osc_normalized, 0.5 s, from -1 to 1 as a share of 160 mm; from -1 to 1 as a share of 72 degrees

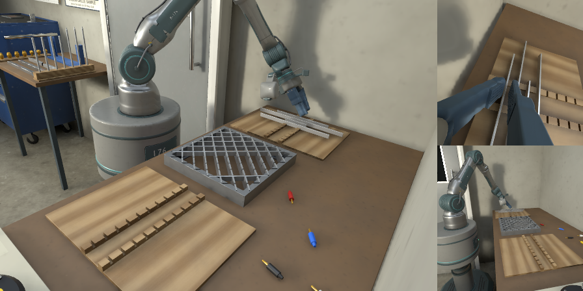R 482 435 872, 64 4 -77, 7 -100 1, 11. Base. Camera 954 -575 1273, -59 66 -47, 72 69 6

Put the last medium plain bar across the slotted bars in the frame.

[-0.003, 0.007, -0.119, 0.002, -0.002, 0.003, 0.76, 0.000, 0.000, 0.000]
